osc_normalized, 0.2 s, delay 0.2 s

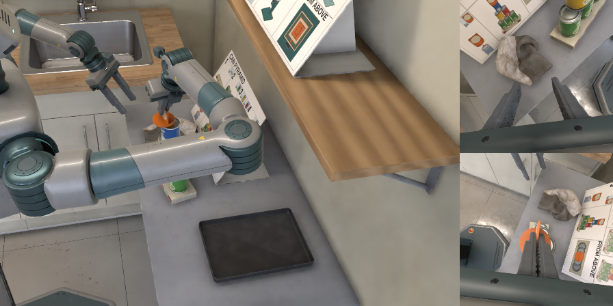R 497 89 295, 2 47 -88, 100 -3 0, 3. L 474 353 151, 44 -28 -86, -74 -65 -17, 60. Base. Camera 7 -1086 1225, 40 64 -65, 87 -49 6

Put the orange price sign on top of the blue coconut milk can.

[0.066, -0.006, -0.020, 0.000, 0.014, -0.020, 1.00, 0.000, 0.000, 0.000, 0.000, 0.000, 0.000, 0.07, 0.000, 0.000, 0.000]
